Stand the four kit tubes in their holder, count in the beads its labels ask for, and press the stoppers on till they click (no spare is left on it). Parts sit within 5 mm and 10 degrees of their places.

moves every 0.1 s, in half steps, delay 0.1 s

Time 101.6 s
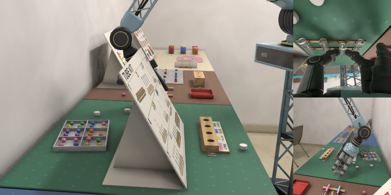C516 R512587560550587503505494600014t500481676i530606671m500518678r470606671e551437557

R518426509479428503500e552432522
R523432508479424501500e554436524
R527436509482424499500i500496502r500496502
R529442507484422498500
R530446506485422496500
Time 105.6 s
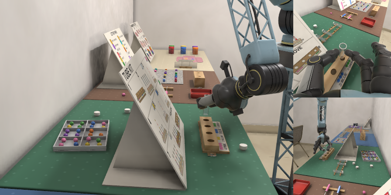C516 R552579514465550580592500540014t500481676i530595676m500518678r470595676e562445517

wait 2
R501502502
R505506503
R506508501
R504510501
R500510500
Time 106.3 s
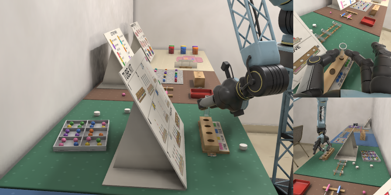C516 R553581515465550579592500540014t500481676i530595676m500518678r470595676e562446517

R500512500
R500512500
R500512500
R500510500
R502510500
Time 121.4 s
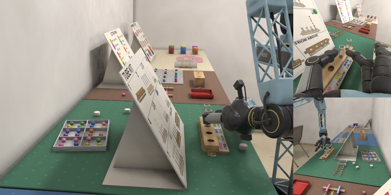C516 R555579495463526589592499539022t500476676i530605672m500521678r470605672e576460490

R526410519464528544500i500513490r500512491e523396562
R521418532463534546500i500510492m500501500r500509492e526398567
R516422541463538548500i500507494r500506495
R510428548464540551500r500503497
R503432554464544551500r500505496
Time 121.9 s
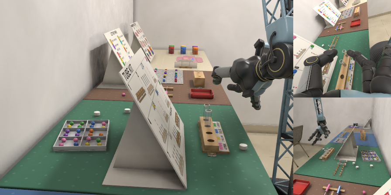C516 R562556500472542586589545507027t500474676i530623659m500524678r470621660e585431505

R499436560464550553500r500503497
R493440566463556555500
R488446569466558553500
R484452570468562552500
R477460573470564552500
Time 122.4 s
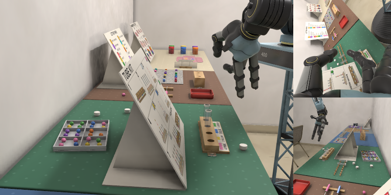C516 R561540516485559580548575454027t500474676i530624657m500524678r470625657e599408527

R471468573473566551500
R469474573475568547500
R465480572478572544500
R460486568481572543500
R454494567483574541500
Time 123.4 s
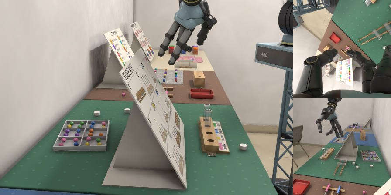C516 R541533551517584551415539465027t500474676i530624657m500524678r470625657e605396553

R439540538498584524500
R439548530501584521500
R439556520504584517500
R442562510504584516500
R445570496507584512500
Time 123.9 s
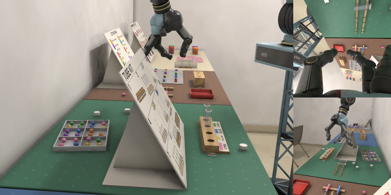C516 R526545560532589532410519539027t500474676i530624657m500524678r470625657e588405552

R450574487510586509500
R456582472512586503500e417572485
R462588463512584501500
R470596455515584498500
R478600449516582494500
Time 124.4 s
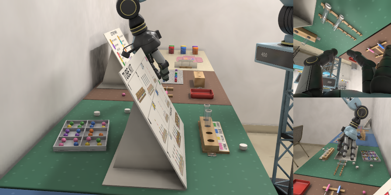C516 R513565555544589510464507593027t500474676i530624657m500524678r470625657e566423548

R487590455514562493500
R494568474507536498500
R502538486502516500500
R501514496
hold
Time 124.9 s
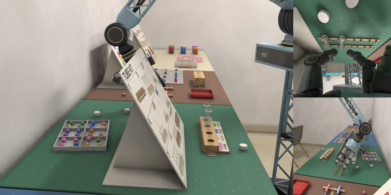C516 R509585546550586497511497599027t500474676i530624657m500524678r470625657e553440542

hold
hold
hold
hold
R500512500
R500524498
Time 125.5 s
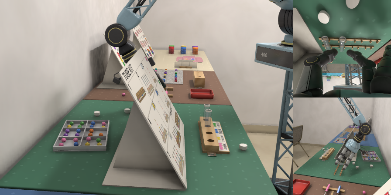C516 R509586546550587496511498599027t500474676i530624657m500524678r470625657e553440542

R500532498
R500530500t500501500m500499500
R500524500t500504500m500495500
R500518500
Rt500504500m500495500
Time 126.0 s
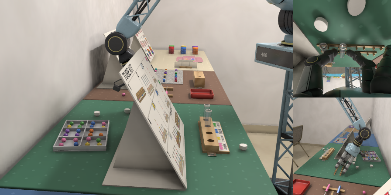C516 R509592546550587496511498599025t500475676i530624657m500523678r470625657e550445542

Rt500504500m500495500
R502500500t500504500m500495500
Rt500504500m500501500
R500500500t500501499m500496498r500499501
Rt500503499i500496503m500491497r500495505
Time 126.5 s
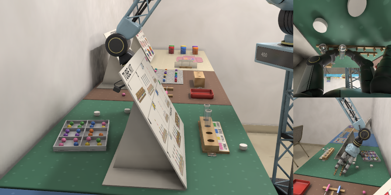C516 R510594546550587496511498599016t500480676i530624657m500520679r470625657e550445542

Rt500506497i500493506m500486495r500493506
Ri500493506m500488496r500493506
R500498500t500507498i500492506r500492506
R500486500i500492506r500492506
R501468502498496500500i500492506r500492506
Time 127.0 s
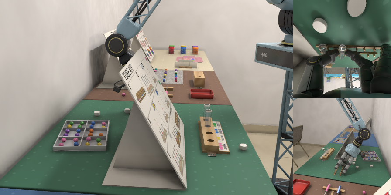C516 R510594546550587496511498599014t500480675i530617664m500517678r470617664e550445542

R510446511493480502500i500492505r500492505
R519430521488460507500i500492505r500492505
R531420531483440508500i500493504r500494504
R540422537482428508500i500493504r500493504
R546430539482422506500
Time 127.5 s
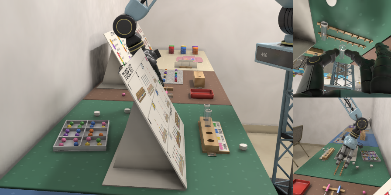C516 R514577551545589504477507597014t500480676i530604672m500517678r470605672e559431545

R547436535483422504500i500495502r500498501
R549440527485420500500r500498501
R548442523488420499500i500497501
R548444512489420495500i500496501
R548446504489420493500
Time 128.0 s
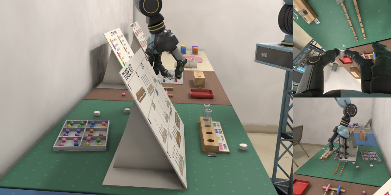C516 R527561559534592520419518555014t500480676i530597675m500517678r470600675e578412552

R550448492492420490500
R550450484495420488500
R544456472497422487500
R540462463500422484500
R537470454501422482500
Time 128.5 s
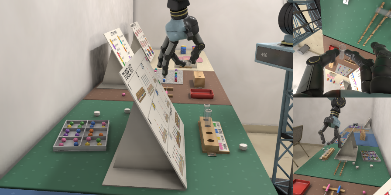C516 R539548555521591535405528485014t500480676i530594676m500517678r470599675e596399556

R532474448501422480500
R527480445504424476500
R524486440506424475500
R520490437509426473500
R518492437511426472500
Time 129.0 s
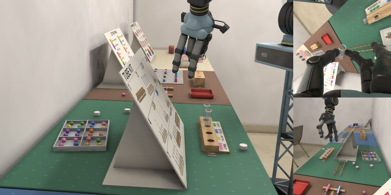C516 R546542541509587549445545430014t500480676i530594676m500517678r470599675e605396552

R514498436512428470500
R513504435514428469500
R511506435515430467500
R509510432517430465500
R509514432520432464500
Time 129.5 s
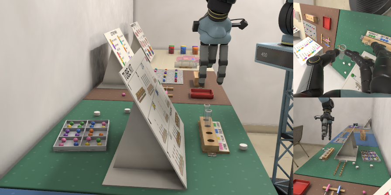C516 R549542526497580560507560420014t500480676i530594676m500517678r470599675e602400543

R507518432522434462500e461538451
R505522431524436461500
R501528432527436459500
R501534432527438457500
R503540433530440456500
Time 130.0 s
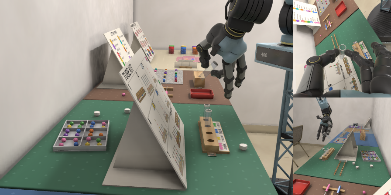C516 R551548506483569571574557463014t500480676i530594676m500517678r470599675e592411529

R500548436532442457500
R500558436534442455500
R498570442536446456500
R496580450536450456500
R497584464530460462500
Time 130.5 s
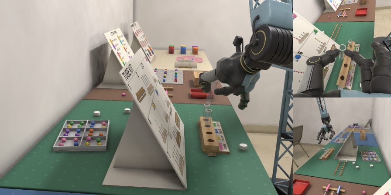C516 R550562489471555578595521521014t500480676i530594676m500517678r470599675e581431510

R497582479522470472500
R498566491512482485500
R500544498
R500520500
R500506502
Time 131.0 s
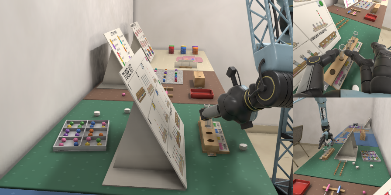C516 R550579485465549580592499540014t500480676i530594676m500517678r470599675e575450498

hold
hold
hold
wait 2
R500502500
R502504500
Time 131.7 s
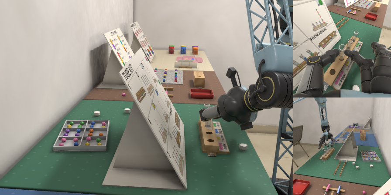C516 R550579485465550579592500540014t500480676i530594676m500517678r470599675e575450498

R501508502
R500508502e492510500
R500510500
R500510500
R500510500
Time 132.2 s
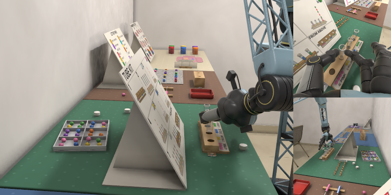C516 R550581485465550579592500540014t500480676i530594676m500517678r470599675e574452497

R500512500
R500512500
R500512500
R500510502
R500512502
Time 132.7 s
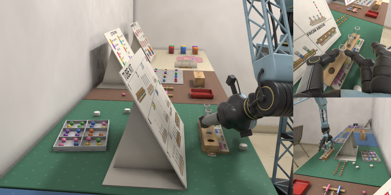C516 R550584485465550579592500540014t500480676i530594676m500517678r470599675e573455496

R500510500
hold
hold
hold
R500498500t500504498m500494498
R500496500t500501500m500499500
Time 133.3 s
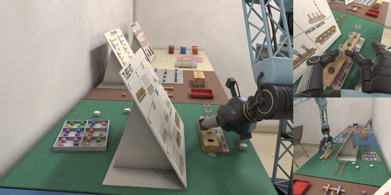C516 R550586485465550579592500540014t500480676i530594676m500517678r470599675e573456495

Rt500499500m500501500
hold
Rt500499500m500500499
R500496498t500498500m500501500
R505478489t500495500i500504498m500505500r500503498
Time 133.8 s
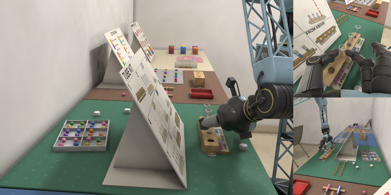C516 R550586485465550579592500540017t500478676i530594676m500519678r470599675e573456496

R511454480498502501500t500498500i500512495m500502500r500509494
R523418489488514514500t500496500i500517491m500504500r500514491
R533394507481526524500t500498500i500519489r500516489
R531394531475536533500i500516489r500513491
R524410550472540536500i500512491r500511492e534400571
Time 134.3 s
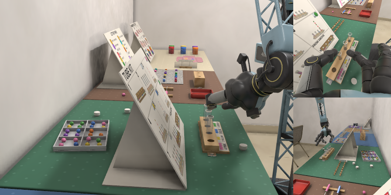C516 R555567484469554578595515528026t500474676i530613666m500524678r470614665e579442500

R514422566472546538500i500508494r500508494
R507428578471552540500i500505496
R499432584471556542500
R489440592470562544500i500501499
R479448598472568546500
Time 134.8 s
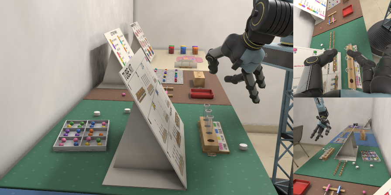C516 R558548502480565573583551478027t500474676i530624657m500524678r470624657e590416521

R471456598474572545500
R465464594476572544500r500500499
R460472593478574544500
R456478592481576543500r500501499
R449484586484576539500r500503497
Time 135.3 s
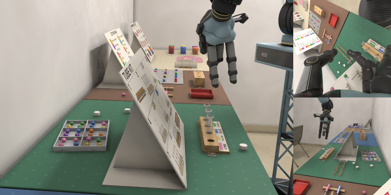C516 R551539525496575566531563429027t500474676i530624657m500525678r470622660e600401542

R446490583489578536500r500503497
R442498580491580535500r500505496
R439502577493580533500r500503497
R436508572496580532500
R433512569498582531500r500504496
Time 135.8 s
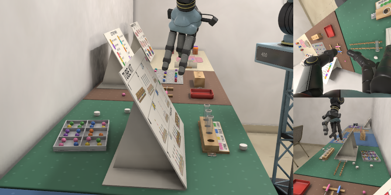C516 R535537549514584552448551432027t500474676i530624657m500524678r470621660e599399552

R430518565501582527500r500503497
R428524562504582526500
R424532555507584522500
R422538548509584521500r500503497
R420548537512584518500
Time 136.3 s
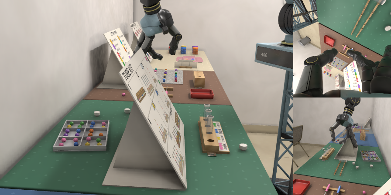C516 R516544565530588538406535494027t500474676i530624657m500525678r470619662e584407555

R423558526514584516500r500503497
R428570506515584512500r500503497
R436578484518584511500r500503497e413590486
R458584456521584507500
R480584435524584504500
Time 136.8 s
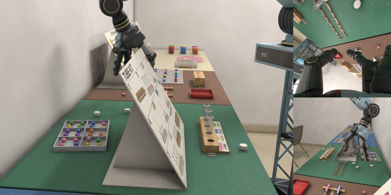C516 R498559567543587523424521561027t500474676i530624657m500525678r470617664e560427552

R504578412525582500500
R524572399527582499500
R541564395528576497500r500506495
R551554397524568494500
R545538421516546494500
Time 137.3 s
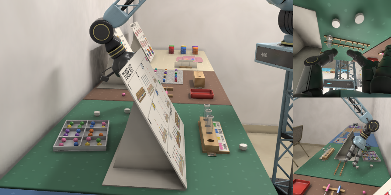C516 R502581542556583505494498600027t500474676i530625657m500525678r470617664e551446539

R533526451509524498500r500505496
R516512477502508500500r500505496
Rr500505496
R500500500r500504496
hold
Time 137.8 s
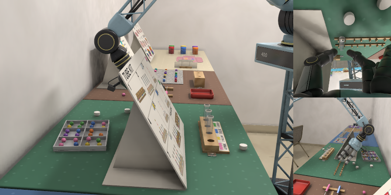C516 R507586532558582500511492599027t500474676i530624657m500525678r470622659e551449532

R502500500500500500500
hold
hold
R500498500
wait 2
R500510500
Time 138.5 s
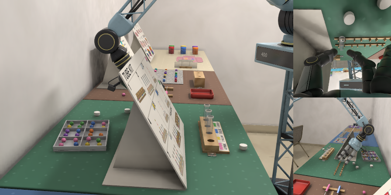C516 R508585532558582500511492599027t500474676i530624657m500525678r470624657e552449532

R500522500
R500530500
R500532500t500502500m500498500
R502526500t500505500m500495500
R500516500m500495500
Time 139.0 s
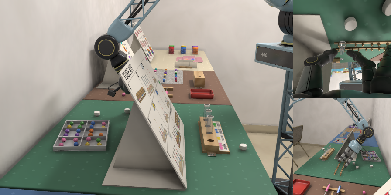C516 R508590532558582500511492599027t500474676i530624657m500525678r470624657e550452532

R500506500t500505500m500495500
R500502500t500505500m500495500
Rt500505500m500495500
Rt500502499m500497498
Rt500504498i500495504m500492497r500495504
Rt500506497i500493506m500489495r500493506
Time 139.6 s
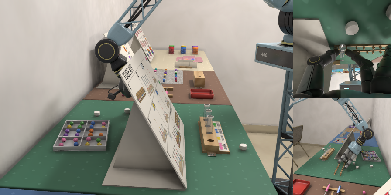C516 R508593532558582500511492599015t500480676i530624657m500519679r470624657e549454531

Ri500493506r500492506
Rt500507498i500492506m500489496r500492506
R500498500i500492506r500492506
R500486502i500492506m500489496r500492505
R496472509i500492505r500492505
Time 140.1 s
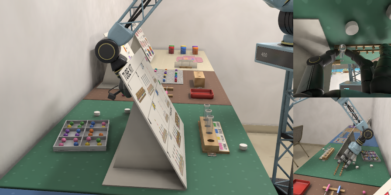C516 R508593532558582500511492599014t500480676i530614666m500518678r470614665e549454531

R482460537498496501500i500492505r500492505
R468454568494488500500t500504499i500493504m500492498r500492505
R459444595487470503500t500503499m500495499
R459436605480450505500i500499500r500498501
R463424606476436506500m500494498r500502499
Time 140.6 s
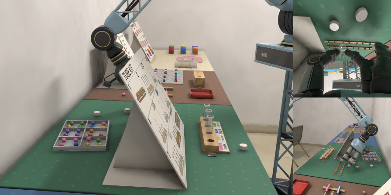C516 R503584542557582502504495600014t500480676i530604672m500518678r470603672e549448539

R469420606474430506500t500504498m500492497r500502499
R479412598474426504500t500505498i500498501m500491497r500499500
R492406587475422502500t500506498i500495502m500490496r500496502
R505400569478420498500t500506498i500494503m500489496r500494503
R518396552480420497500t500507497i500495503m500488495r500495503
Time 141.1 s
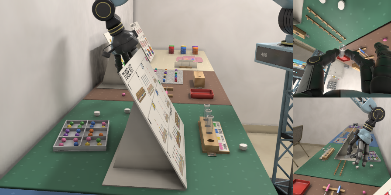C516 R495563570547587514446516583014t500480676i530602672m500518678r470602673e556431555

R535396525483420494500i500496502r500496502
R549400502484420492500
R556410473486420490500i500498501r500498501
R561422454487420486500
R564436436490420483500
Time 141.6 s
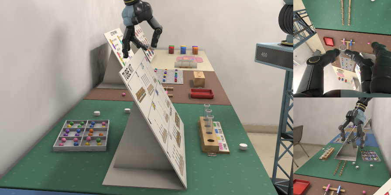C516 R504535578533590530406530514013t500481675i530595676m500518678r470596676e578409561

R562448427492422482500
R560460420495422480500
R557468415497422479500
R554478411498422477500
R552484408501422473500
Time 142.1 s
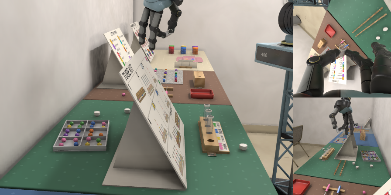C516 R520521559519588544427543446013t500481675i530595676m500518678r470595676e599398560

R550492408503424472500
R545498404505426472500
R543504404508426469500
R541510403510426468500
R540518401511426466500
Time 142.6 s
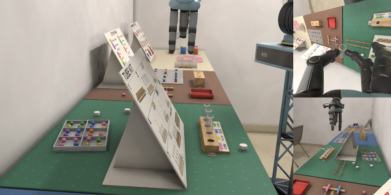C516 R532519534505583556492556417013t500481675i530595676m500518678r470595676e605396553

R538524400513428464500
R534532399515430465500
R530540398518432463500
R528550398520432462500
R526558397523434460500
